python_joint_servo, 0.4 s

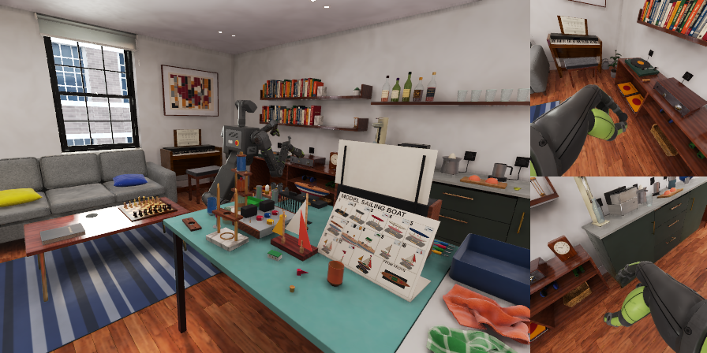R joints 22 12 -9 121 -4 -84 84, 563 -234 1009, 63 45 -63, 57 -82 -2, 71, tips 15 4 124, 24 90 125, 7 90 126, -10 40 66, -21 39 60. L joints 73 8 -41 75 -3 -105 116, 690 130 1167, 70 -11 -71, -18 -98 -2, 3, tips 15 -34 124, 16 -58 125, 6 -45 63, -10 -43 56, -22 -42 51. Torso joints 444. Base. Camera -1448 -1689 1404, 71 66 -24, 69 -73 3
right.servo_j([0.377, 0.214, -0.163, 2.104, -0.076, -1.464, 1.464])
right.gripper.move(0.071)
right.move_thumb(0.015, 0.004, 0.124)
right.move_index(0.024, 0.090, 0.125)
right.move_middle(0.007, 0.090, 0.126)
right.move_ring(-0.010, 0.040, 0.066)
right.move_little(-0.021, 0.039, 0.060)
left.servo_j([1.275, 0.139, -0.719, 1.310, -0.057, -1.840, 2.016])
left.gripper.move(0.003)
left.move_thumb(0.015, -0.034, 0.124)
left.move_index(0.016, -0.058, 0.125)
left.move_middle(0.006, -0.045, 0.063)
left.move_ring(-0.010, -0.043, 0.056)
left.move_little(-0.022, -0.042, 0.051)
torso.move(0.444)
base.move(0.000, 0.000, 0.000)

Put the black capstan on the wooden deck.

right.servo_j([0.375, 0.216, -0.161, 2.107, -0.073, -1.465, 1.463])
right.move_index(0.024, 0.091, 0.125)
right.move_ring(-0.010, 0.041, 0.066)
right.move_little(-0.022, 0.040, 0.059)
left.servo_j([1.275, 0.138, -0.720, 1.311, -0.057, -1.842, 2.017])
left.gripper.move(0.000)
left.move_thumb(0.017, -0.047, 0.120)
left.move_index(0.018, -0.045, 0.121)
left.move_little(-0.021, -0.042, 0.051)
base.move(-0.001, -0.001, -0.023)
